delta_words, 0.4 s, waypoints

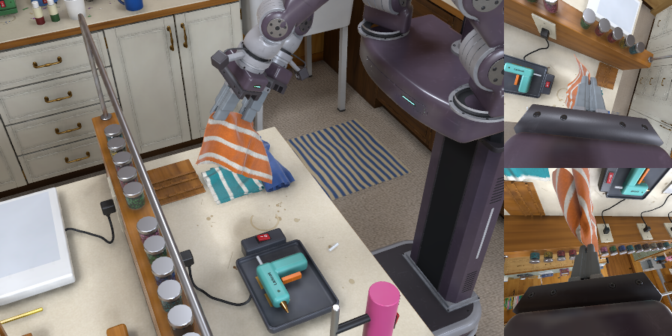R -42 678 985, -47 76 -45, 65 -4 -76, 2. L -93 631 929, -52 85 -4, -47 -25 85, 3. Base. Camera 1780, -3 64 77, 100 4 0

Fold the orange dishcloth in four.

R left 11 up 8 near 3 tipnear 5 ccw 1 tipleft 7 close 2 L left 2 up 19 near 2 tipnear 2 cw 2 tipleft 9 open 2 B500500500
